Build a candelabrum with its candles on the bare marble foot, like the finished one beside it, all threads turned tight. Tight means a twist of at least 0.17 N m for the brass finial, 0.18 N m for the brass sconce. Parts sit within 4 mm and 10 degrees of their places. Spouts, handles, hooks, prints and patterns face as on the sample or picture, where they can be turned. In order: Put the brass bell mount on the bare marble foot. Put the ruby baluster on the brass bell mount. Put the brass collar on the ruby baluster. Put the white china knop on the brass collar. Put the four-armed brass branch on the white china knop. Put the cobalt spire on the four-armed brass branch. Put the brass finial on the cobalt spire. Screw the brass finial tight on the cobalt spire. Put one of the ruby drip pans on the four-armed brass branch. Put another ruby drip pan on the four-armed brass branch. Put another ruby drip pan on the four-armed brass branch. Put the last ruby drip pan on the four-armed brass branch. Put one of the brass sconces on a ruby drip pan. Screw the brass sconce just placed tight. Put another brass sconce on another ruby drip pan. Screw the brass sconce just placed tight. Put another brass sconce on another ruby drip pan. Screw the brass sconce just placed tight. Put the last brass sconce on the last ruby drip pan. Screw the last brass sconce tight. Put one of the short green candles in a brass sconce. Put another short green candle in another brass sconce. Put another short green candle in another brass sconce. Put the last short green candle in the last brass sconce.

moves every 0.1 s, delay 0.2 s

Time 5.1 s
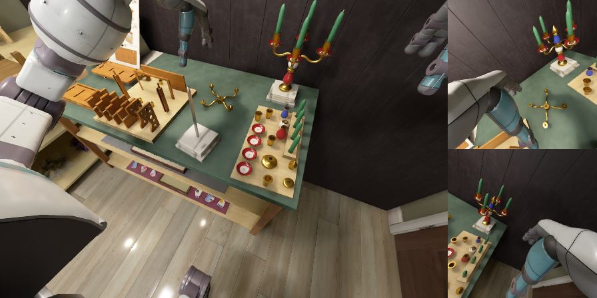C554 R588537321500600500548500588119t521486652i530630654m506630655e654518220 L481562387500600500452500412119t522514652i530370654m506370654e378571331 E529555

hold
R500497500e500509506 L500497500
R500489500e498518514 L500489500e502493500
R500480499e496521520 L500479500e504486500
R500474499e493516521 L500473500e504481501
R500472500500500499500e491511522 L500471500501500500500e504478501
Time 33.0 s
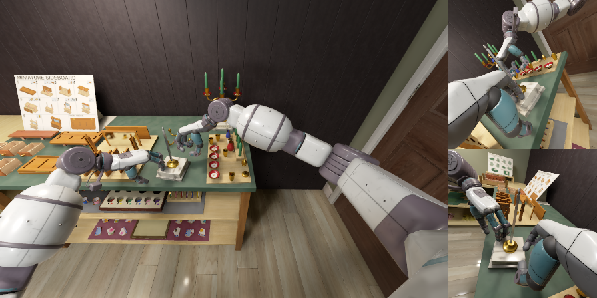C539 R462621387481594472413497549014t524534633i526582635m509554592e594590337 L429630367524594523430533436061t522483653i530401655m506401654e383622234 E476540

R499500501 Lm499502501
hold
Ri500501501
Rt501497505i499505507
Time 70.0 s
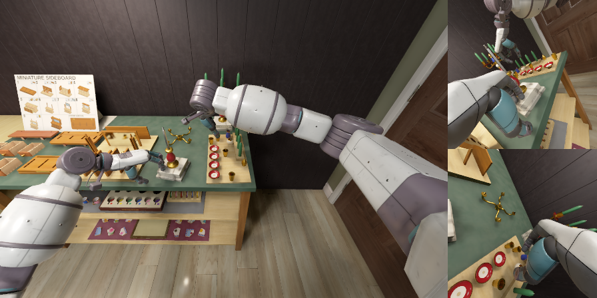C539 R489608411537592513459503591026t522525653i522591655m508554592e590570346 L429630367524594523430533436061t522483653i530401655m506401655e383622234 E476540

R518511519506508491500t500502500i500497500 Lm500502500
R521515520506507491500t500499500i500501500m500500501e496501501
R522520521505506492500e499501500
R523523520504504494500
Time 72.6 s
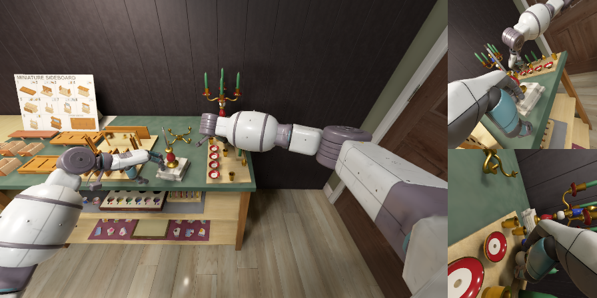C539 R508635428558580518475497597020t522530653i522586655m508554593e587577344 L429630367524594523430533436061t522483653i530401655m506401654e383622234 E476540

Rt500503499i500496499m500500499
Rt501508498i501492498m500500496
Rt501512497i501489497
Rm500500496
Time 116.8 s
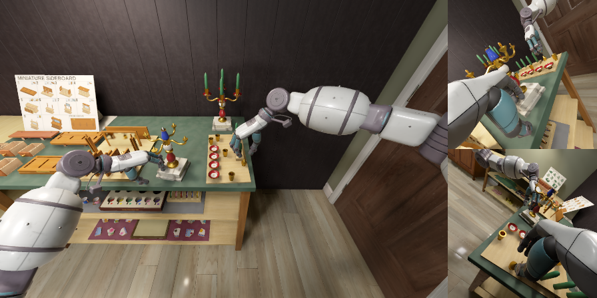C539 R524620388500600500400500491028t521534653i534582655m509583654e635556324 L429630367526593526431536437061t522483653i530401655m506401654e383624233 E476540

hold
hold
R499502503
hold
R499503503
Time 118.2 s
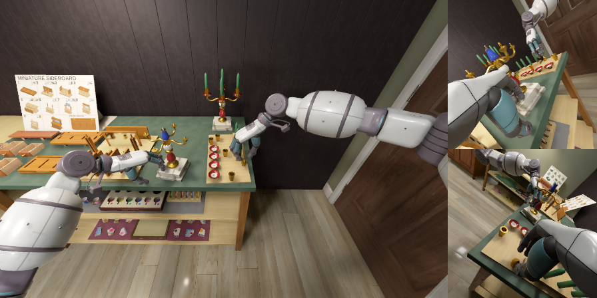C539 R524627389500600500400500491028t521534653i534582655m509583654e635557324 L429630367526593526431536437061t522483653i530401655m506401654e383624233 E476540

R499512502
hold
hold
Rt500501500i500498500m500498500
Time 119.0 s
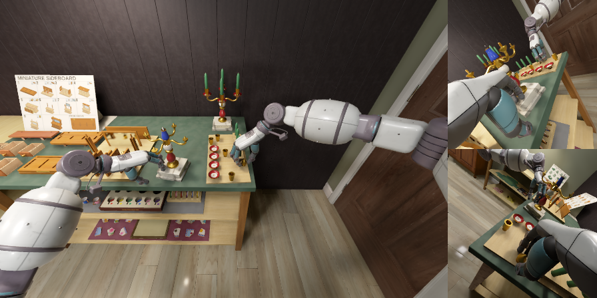C539 R524634389500600500400500490023t522536653i534579655m509580654e634560324 L429630367526593526431536437061t522483653i530401655m506401654e383624233 E476540

Ri500499500m500495500
Rt500501500i500499500m500499500
Rt501508498i500498499m500499499
Rt501512497i499495498m500498498
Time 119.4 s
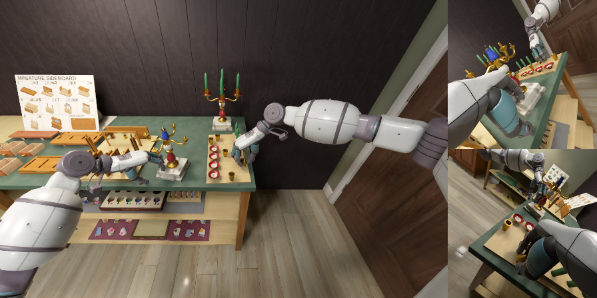C539 R524634389500600500400500490019t521536653i534576655m509574655e634560324 L429630367526593526431536437061t522483653i530401655m506401654e383624233 E476540

Rt501510498
Rm499496499
Ri499495499m499496499
Lm501506501
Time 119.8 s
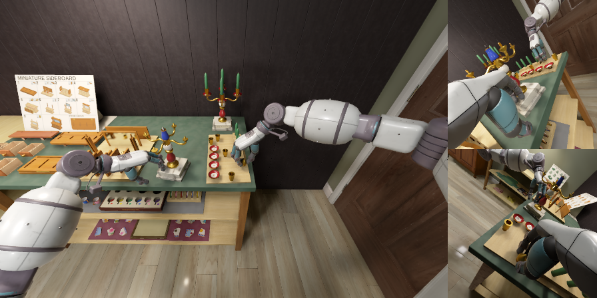C539 R524634389500600500400500490016t522539653i534576654m509575654e634560324 L429630367526593526431536437061t522483653i530401655m506401654e383624233 E476540

hold
hold
R499492502 Lm500506501
R498481502
R494467502t500510497i499494498e500489502
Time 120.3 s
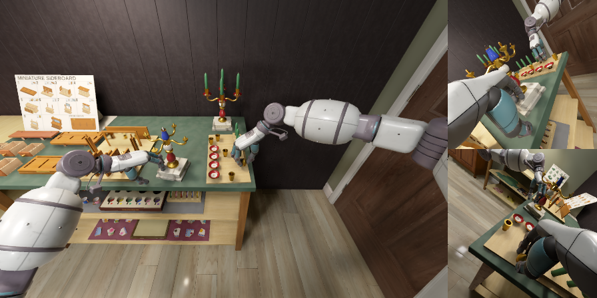C539 R524634389500600500400500490016t522539653i533576655m508575654e634560324 L429630367526593526431536437061t522483653i530401655m506401654e383624233 E476540

R488459500e497487505
R477455500t500511497m500496498e491487510
R466458499499501500500t501512497i499493498m500495498e485490514
R459460499499502500500t502513497e479491518 Lm500506502
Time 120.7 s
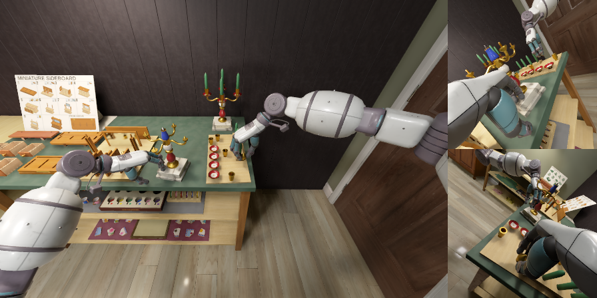C539 R522622389500600500400500490016t521539653i533576655m508575654e634556325 L428631367526593526431536437061t522483653i530401655m506401654e383624233 E476540

R456462498499503500500e478491518
R455464498500504500500e475491519
R454465498500505500500e472490520
R454465499500506500500e472488519
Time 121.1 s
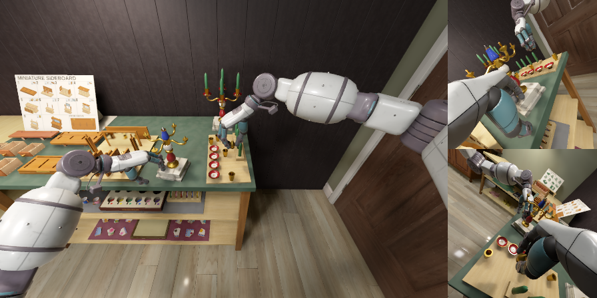C539 R508605387500600500400500493015t521539653i534576655m509575654e626552331 L429630367526593526431536437061t522483653i530401655m506401654e383624233 E476540

R454465498500506500500e470486519 Lm499506501
R454464498500506501500
R454464499500506501500
R454466499500506500500
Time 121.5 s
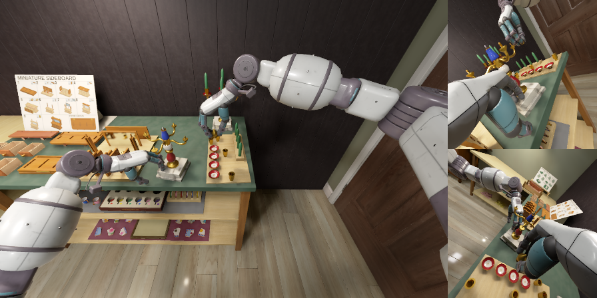C539 R492592386501600500400501499015t521540653i534576655m509575654e615547339 L429630367526593526431536437061t522483653i530401655m506401655e383624233 E476540

R452468498500505500500e461482517
R448475498500504500500e459483516
R446482498500503500500e456486515
R447496497500502500500e457494513 Lm500506502
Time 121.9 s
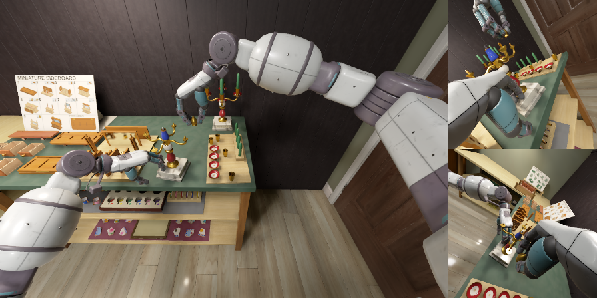C539 R471576384500600499400501508015t521540653i534576655m509575654e600542346 L429630367526593526431536437061t522483653i530401655m505401654e383624233 E476540

R451504499e461498510
R464514500e471504507
R477516501e482505504
R491514502 Lm500506501
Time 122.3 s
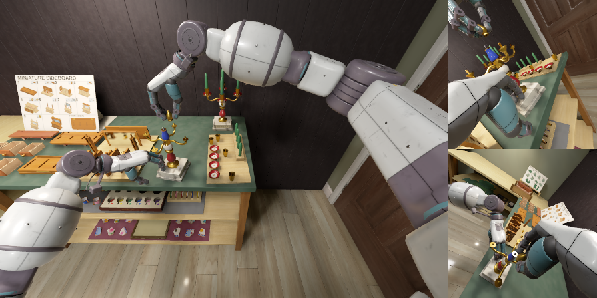C539 R450571382501600499401501512015t521540653i534576655m509575654e583538352 L429630367526593526431536437061t522483653i530401655m506401655e383624234 E476540

R497506502
hold
Lm500506501
L500516501
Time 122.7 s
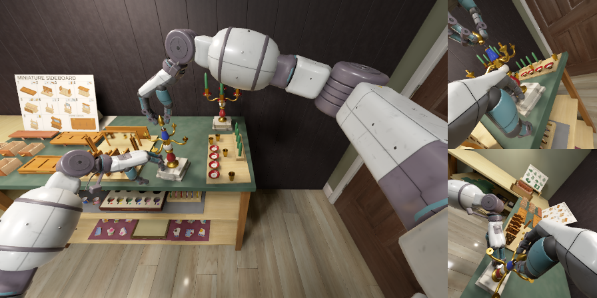C539 R444575382501600500401501512015t521540653i534576655m509575654e578539353 L429630367526593526431536437061t522483653i530401655m506401655e383623233 E476540

R499504502
R499506502
R500508502
R500507502
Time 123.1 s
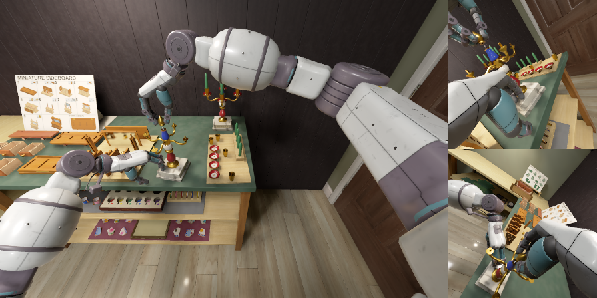C539 R444576382500600500401500512015t521540653i534576655m509575654e578539353 L429630367526593526431536437061t522483653i530401655m506401654e383623233 E476540

R499506502
R499506502
R499506502
R499506502
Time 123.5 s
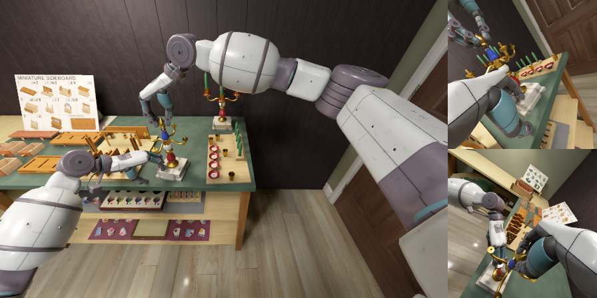C539 R445578382500600500401500512015t521540653i534576655m509575654e578540353 L429630367526593526431536437061t522483653i530401655m506401654e383623233 E476540

R499506502
R499506502
R499505503
R499501502
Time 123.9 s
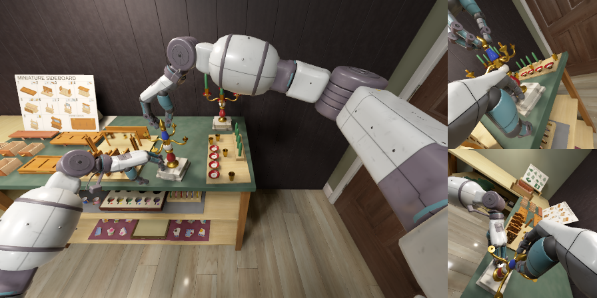C539 R445579381500600500401500512015t521540653i534576655m509575654e579541353 L429630367526593526431536437061t522483653i530401655m506401654e383623233 E476540

hold
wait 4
R499501503500510500500t501513496i499492497m500494497
R499502503500522500500
R499501502500532500500i498492497
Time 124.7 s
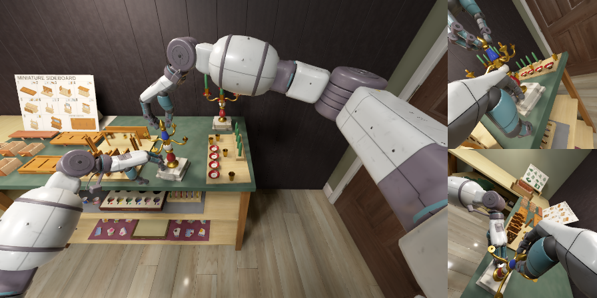C539 R444579381500600500401500512015t521540653i534576655m509575654e579541353 L429630367526593526431536437061t522483653i530401655m506401654e383623233 E476540

R499501502500537500500t502515495i498491497m500494497e500494500
R499501502500541500500t502516495m500493497
R498501502500544500500t502517494i498490497
R498501502500547500500t502519494i498489497m499492497e474488504
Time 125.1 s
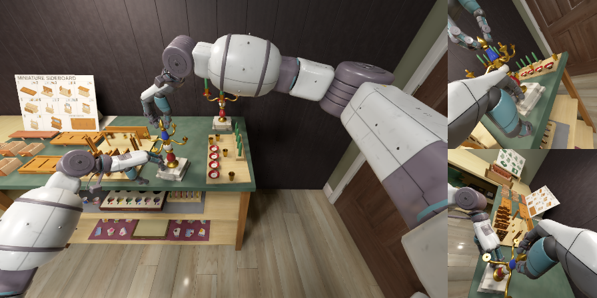C539 R444579381500600500413500549015t521540653i534575654m509575654e580539352 L429630367526593526431536437061t522483653i530401655m506401654e383623234 E476540

R498501503500548500500
R498501503500544499500t503519494e463488504
R498501503500537499500
R499501503500525499500t502510497i499495498m500496498
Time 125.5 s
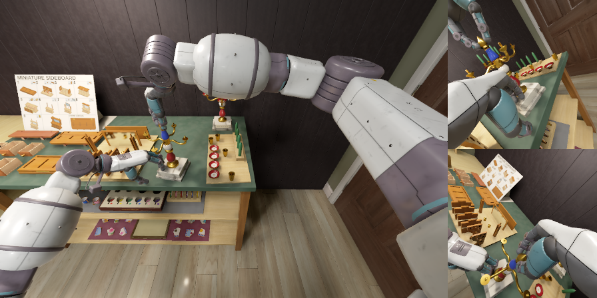C539 R444579381499600499459500591014t520540653i534575655m508574654e572535354 L429630367526593526431536437061t522483653i530401655m506401654e383623234 E476540

Rt500501500i500501500m500501500
Rt501500500
R499502503500500499500t501500500i500501500m500501500
Rt500500499i500501500m500501500 Lm499507501
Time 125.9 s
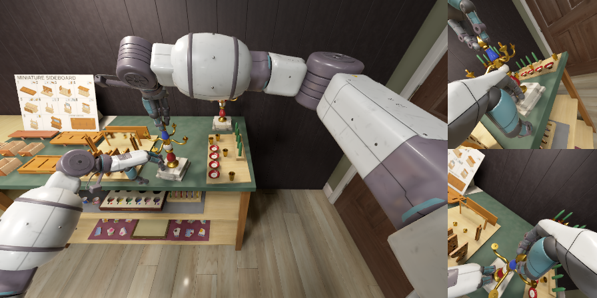C539 R444579381499600500494500600015t520539653i534574654m508574654e562534354 L429630367526593526431536437061t522483653i530401655m506401654e384623234 E476540

Ri500502500m500502500
Rt500499500i500504500m500503500
Rt500499500i500503500
hold
